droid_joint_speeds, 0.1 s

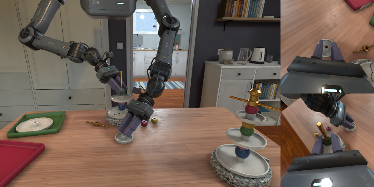R joints 18 32 -64 103 -9 -34 -141, 435 22 974, 52 57 -64, 74 -67 0, 29. L joints 48 11 -92 38 -11 15 -128, 606 13 866, 39 -65 -65, -86 -51 -1, 30. Torso joints 787. Base. Camera 1161 -49 1186, -93 20 -30, 21 98 1

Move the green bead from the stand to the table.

[0.11, 0.11, 0.14, 0.46, -0.35, -0.36, 0.33, 0.87, 0.04, 0.70, 0.07, 1.18, -0.05, -0.46, 0.08, 0.69, -0.001, 0.000, 0.000, 0.00]
